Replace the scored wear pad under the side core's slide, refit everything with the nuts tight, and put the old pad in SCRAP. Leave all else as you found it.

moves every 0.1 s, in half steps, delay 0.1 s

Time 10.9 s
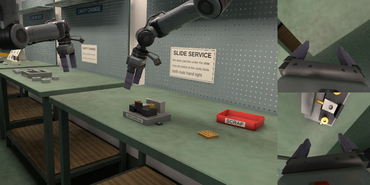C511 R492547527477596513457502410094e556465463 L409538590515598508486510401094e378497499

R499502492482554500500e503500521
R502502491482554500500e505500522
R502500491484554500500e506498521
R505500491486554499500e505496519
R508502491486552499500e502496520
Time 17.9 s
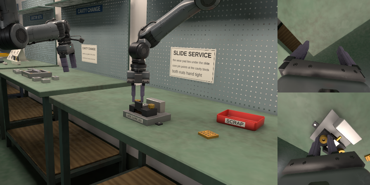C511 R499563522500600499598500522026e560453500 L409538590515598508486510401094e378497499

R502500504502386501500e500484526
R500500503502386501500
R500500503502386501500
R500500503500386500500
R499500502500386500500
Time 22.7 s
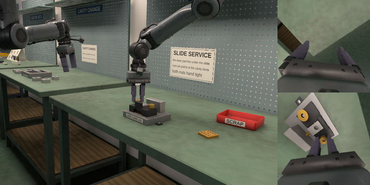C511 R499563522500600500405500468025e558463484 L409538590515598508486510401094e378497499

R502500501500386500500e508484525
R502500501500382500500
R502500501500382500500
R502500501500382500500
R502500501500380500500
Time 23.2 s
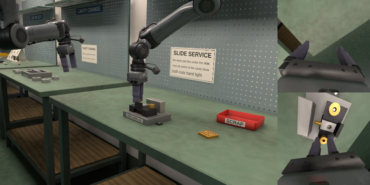C511 R499563523500600500483500402025e559460490 L409538590515598508486510401094e378497499

R502500501499382502500
R502500501499382502500e505484525
R502500501500382500500
R502500501502382501500
R502500501502382501500
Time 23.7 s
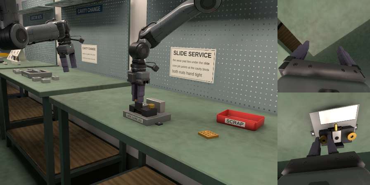C511 R499563523500600499581500442025e560456496 L409538590515598508486510401094e378497499

R502500501502382501500
R502500501502380501500e502482525
R502500501502380501500
R502500501500382500500
R502500501500382500500
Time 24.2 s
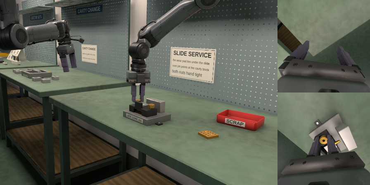C511 R499563523500600500588500548025e560452502 L409538590515598508486510401094e378497499

R502500501500382500500
R502500501500382500500
R502500501500382500500e496480530
R502500501500382500500
R502500501500390500500
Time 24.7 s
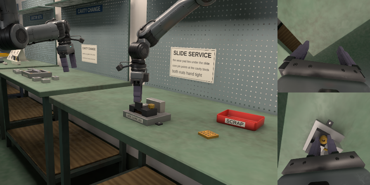C511 R499563523500600500495500600025e559448510 L409538590515598508486510401094e378497499

R502500501500432500500
R502500501500476500500
hold
hold
R502500501500500500511
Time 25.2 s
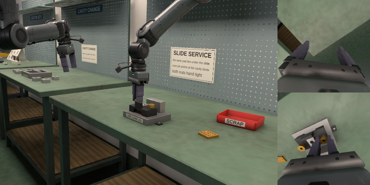C511 R499563523500600500455500589025e559446512 L409538590515598508486510401094e378497499

hold
hold
hold
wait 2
R498500499500508500500
R500500500500550500500
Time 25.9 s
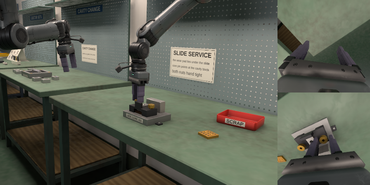C511 R499563523500600500455500590036e559447511 L409538590515598508486510401094e378497499

R501500498500594500500
R500500500500614500500
R500500500500618500500
R500500500500618500500e503512477
R500500500500618500500
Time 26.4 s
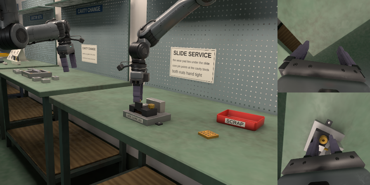C511 R500563523500600500544500590036e560450504 L409538590515598508486510401094e378497499

R499500502500618500500
R500502500500618500500
R500502500500618500500
R500500500500618500500
R500500500498618499500e500512484
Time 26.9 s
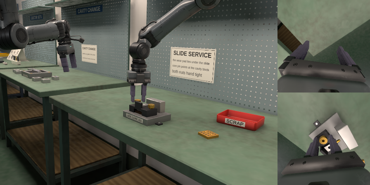C511 R499563523499600500600501499036e560455497 L409538590515598508486510401094e378497499

R500500500498616499500
R499500502501618498500
R500500497500618500500
R500500500500618500500
R502500501500618500500e497510485
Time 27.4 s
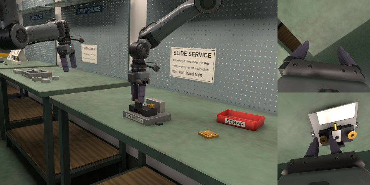C511 R499563523500600500543500410036e560458491 L409538590515598508486510401094e378497499

R500500500500618500500
R500500500498618499500
R498500499498618499500
R499500502500618500500
R500500500500618500500
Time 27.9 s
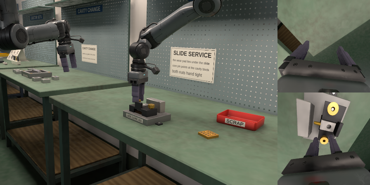C511 R499563523500600500437500422036e559462486 L409538590515598508486510401094e378497499

R501502498500610500464e496508483
R500502500500568500500
R502500501500524500500
R500500500
hold
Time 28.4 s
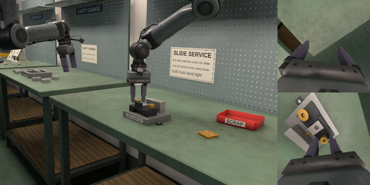C511 R499563523499600500403499476028e558463484 L409538590515598508486510401094e378497499

hold
R502500501501490498500
R502500501501450498500
R502500501500406500500
R503500500500386500500
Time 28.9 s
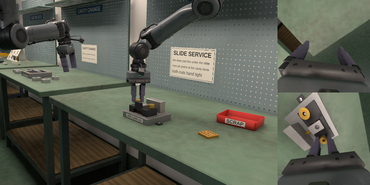C511 R499563523500600500412500452026e558462486 L409538590515598508486510401094e378497499

R503500500500382500500
R502500501500382500500
R502500501500382500500e505484525
R502500501500382500500
R502500501500382500500
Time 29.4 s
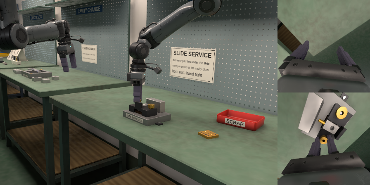C511 R499563523500600499505500400026e559459492 L409538590515598508486510401094e378497499

R502500501502382501500
R502500501502380501500
R502500501500382500500e505484525
R502500501500382500500
R502500501502382501500
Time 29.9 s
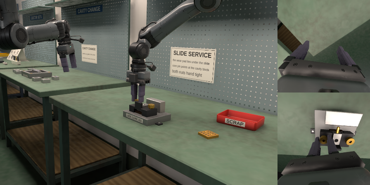C511 R499563522500600499592500461026e560455497 L409539590515598508486510401094e378497499

R502500501502382501500
R502500501502382501500
R502500501500382500500
R502500501500382500500e499482530
R502500501500380500500
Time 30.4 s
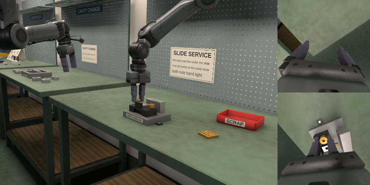C511 R499563522500600500575500566026e560451503 L409538590515598508486510401094e378497499

R502500501500382500500
R502500501500382500500
R502500501500382500500
R502500501500390500500
R502500501500432500500
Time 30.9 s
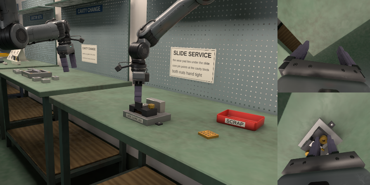C511 R499563523500600500474500597026e559447510 L409538590515598508486510401094e378497499

R500500500500476500500
hold
hold
R502500501500500500510
hold
hold
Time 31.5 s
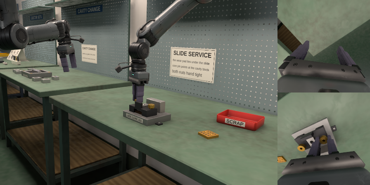C511 R499563523500600500455500589026e559447511 L409538590515598508486510401094e378497499

hold
hold
R498500499
R498500499500526500500
R498500499500574500500
R500500500499606502500e504512480
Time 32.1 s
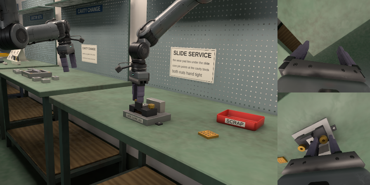C511 R499563523500600500469500595036e560448509 L409538590515598508486510401094e378497499

R500500500500618500500
R500500500500618500500
R498500499500618500500
R500500500500618500500
R502500501500618500500
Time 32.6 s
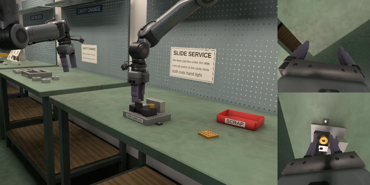C511 R499563523500600500572500570036e561452502 L409538590515598508486510401094e378497499

R503500500498618499500
R500500500498618499500e498512483
R499502502500618500500
R499502502501618498500
R498500499500618500500
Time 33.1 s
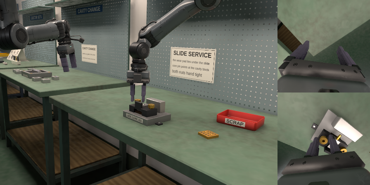C511 R500563523500600500594500466036e560456496 L409538590515598508486510401094e378497499

R498500499500618500500
R503500500500618500500e498510483
R500500500500618500500
R500500500500618500500
R498500499498618499500
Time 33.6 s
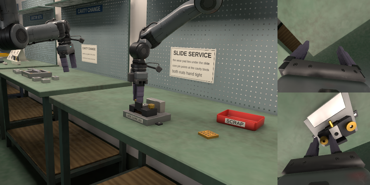C511 R499563523500600500510500401036e560459490 L409538590515598508486510401094e378497499

R500500500498618499500
R499500502500618500500
R500500500500618500500e496508483
R500500500500618500500
R502500501500592500464
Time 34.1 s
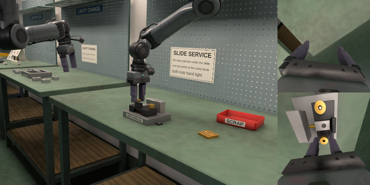C511 R499563523500600500415500447036e558463485 L409538590515598508486510401094e378497499

R501502498500544500500
hold
hold
hold
hold
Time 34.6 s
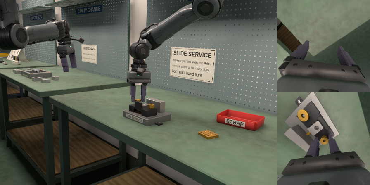C511 R499563523499600500403499476026e558463484 L409538590515598508486510401094e378497499

hold
hold
R502500501500474500500
R502500501500426500500
R502500501501392498500
R502500501501382498500
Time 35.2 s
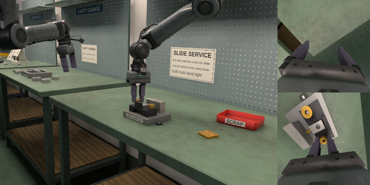C511 R499563523500600500418499442026e558462486 L409538590515598508486510401094e378497499

R502500501500382500500e507484526
R502500501500382500500
R502500501500382500500
R502500501500382500500
R502498501502382501500
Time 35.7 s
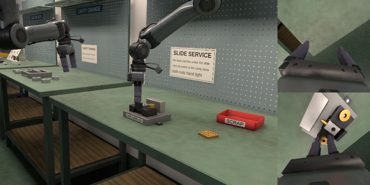C511 R499563523500600499516499401025e560458492 L409538590515598508486510401094e378497499

R502498501502382501500
R502500501502382501500e502484525
R502500501503380500500
R502500501502382501500
R502500501500382500500
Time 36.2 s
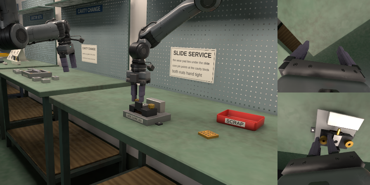C511 R499563523500600500596500472025e560455498 L409538590515598508486510401094e378497499

R502498501500382500500
R502498501502382501500
R502498501502382501500e500482526
R502498501500382500500
R502498501500382500500
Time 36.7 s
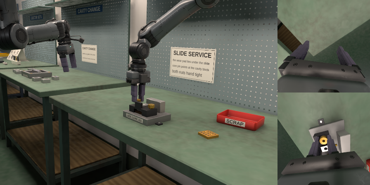C511 R499563523500600500567500574025e560451504 L409538590515598508486510401094e378497499

R502498501500382500500
R502498501500380500500
R502498501500382500500e495480532
R502498501500408500500
R502500501500456500500
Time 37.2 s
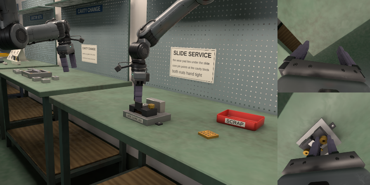C511 R499563523500600500465500594025e559447511 L409538590515598508486510401094e378497499

hold
hold
R502500501500500500511
hold
hold
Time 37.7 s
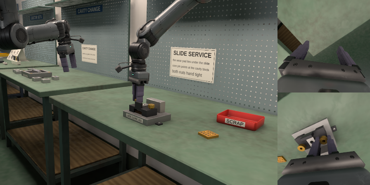C511 R499563523500600499454500589025e559446511 L409538590515598508486510401094e378497499

hold
hold
hold
R498500499500508500500
R498500499500546500500
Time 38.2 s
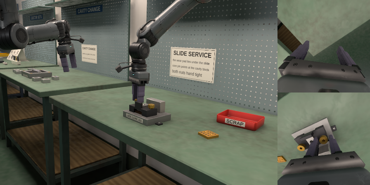C511 R499563523500600500457500590036e559446511 L409538590515598508486510401094e378497499

R500500500500588500500
R500500500500606500500
R500500500500610500500
R500500500500610500500
R500500500500610500500
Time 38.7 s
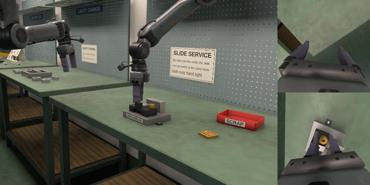C511 R499563523499600500548500588036e560450504 L409538590515598508486510401094e378497499

R500500500498610499500e500512484
R500500500498612499500
R499500502501610498500
R501500498501610498500
R500500500500610500500
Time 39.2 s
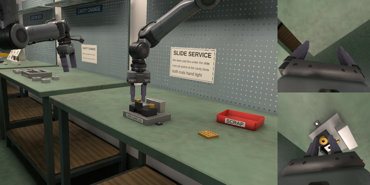C511 R500563523500600500600500501036e560454498 L409538590515598508486510401094e378497499

R500500500500610500500
R500502500500610500500e499510486
R500502500500610500500
R500500500500610500500
R500500500500610500500
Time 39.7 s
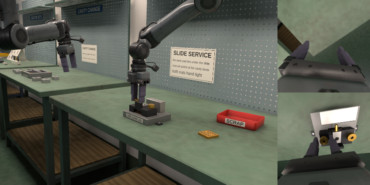C511 R500563523500600500551500414036e560457493 L409538590515598508486510401094e378497499

R500500500500610500500
R500500500500610500500
R500500500500610500500e496510486
R500500500500610500500
R499500502500610500500
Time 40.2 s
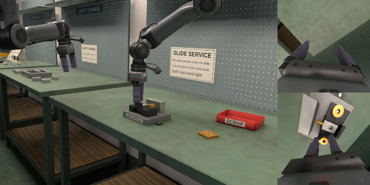C511 R500563523500600500451500413036e559461488 L409538590515598508486510401094e378497499

R498500499499610502500
R500500500500610500500
R500500500498602499464
R500500500500564500500
R500500500500524500500
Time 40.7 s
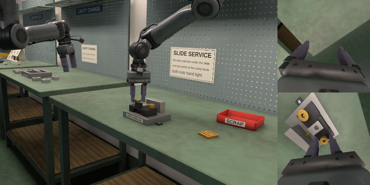C511 R499563523500600500401500484031e557464483 L409538590515598508486510401094e378497499

hold
hold
hold
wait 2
R502500501500452500500e506490515
R502500501500406500500
